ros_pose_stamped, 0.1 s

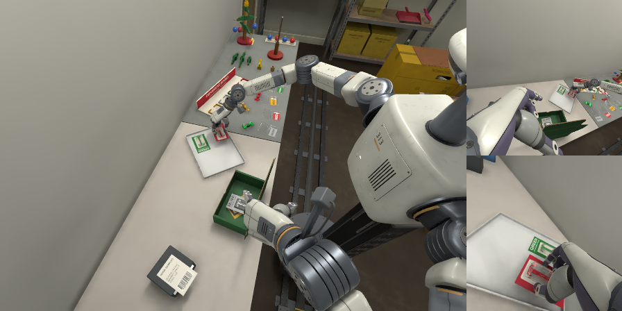R 582 -440 61, -4 13 -99, 95 30 0, 21, tips 15 22 124, 15 72 125, 7 44 64, -10 41 57, -21 41 52. L 443 109 430, -30 -66 -69, -94 32 10, 72, tips 15 12 123, 15 -106 124, 6 -43 74, -10 -40 66, -22 -39 60. Base. Camera 538 325 909, -2 -59 -81, -100 1 2
right_pose: {position: {x: 0.5824, y: -0.4399, z: 0.0610}, orientation: {x: -0.589, y: -0.805, z: -0.040, w: 0.056}}
right_gripper: {position: 0.0211}
right_thumb: {thumb_x: 0.0148, thumb_y: 0.0218, thumb_z: 0.1244}
right_index: {index_x: 0.0154, index_y: 0.0719, index_z: 0.1250}
right_middle: {middle_x: 0.0066, middle_y: 0.0437, middle_z: 0.0643}
right_ring: {ring_x: -0.0095, ring_y: 0.0411, ring_z: 0.0572}
right_little: {little_x: -0.0215, little_y: 0.0406, little_z: 0.0520}
left_pose: {position: {x: 0.4431, y: 0.1086, z: 0.4299}, orientation: {x: 0.549, y: -0.738, z: 0.191, w: 0.344}}
left_gripper: {position: 0.0716}
left_thumb: {thumb_x: 0.0151, thumb_y: 0.0123, thumb_z: 0.1230}
left_index: {index_x: 0.0154, index_y: -0.1056, index_z: 0.1238}
left_middle: {middle_x: 0.0064, middle_y: -0.0431, middle_z: 0.0745}
left_ring: {ring_x: -0.0099, ring_y: -0.0399, ring_z: 0.0660}
left_little: {little_x: -0.0217, little_y: -0.0388, little_z: 0.0600}
base: {forward: 0.0000, left: 0.0000, turn_left: 0.000}

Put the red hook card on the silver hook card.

right_pose: {position: {x: 0.5824, y: -0.4399, z: 0.0790}, orientation: {x: -0.589, y: -0.805, z: -0.040, w: 0.057}}
right_gripper: {position: 0.0059}
right_thumb: {thumb_x: 0.0159, thumb_y: 0.0333, thumb_z: 0.1223}
right_index: {index_x: 0.0166, index_y: 0.0610, index_z: 0.1229}
right_middle: {middle_x: 0.0066, middle_y: 0.0445, middle_z: 0.0635}
right_ring: {ring_x: -0.0106, ring_y: 0.0420, ring_z: 0.0565}
right_little: {little_x: -0.0213, little_y: 0.0409, little_z: 0.0510}
left_pose: {position: {x: 0.4433, y: 0.1086, z: 0.4298}, orientation: {x: 0.549, y: -0.738, z: 0.191, w: 0.344}}
left_gripper: {position: 0.0714}
left_thumb: {thumb_x: 0.0150, thumb_y: 0.0119, thumb_z: 0.1231}
left_index: {index_x: 0.0156, index_y: -0.1057, index_z: 0.1242}
left_middle: {middle_x: 0.0064, middle_y: -0.0431, middle_z: 0.0744}
left_ring: {ring_x: -0.0100, ring_y: -0.0400, ring_z: 0.0656}
left_little: {little_x: -0.0213, little_y: -0.0388, little_z: 0.0603}
base: {forward: 0.0000, left: 0.0002, turn_left: 0.000}
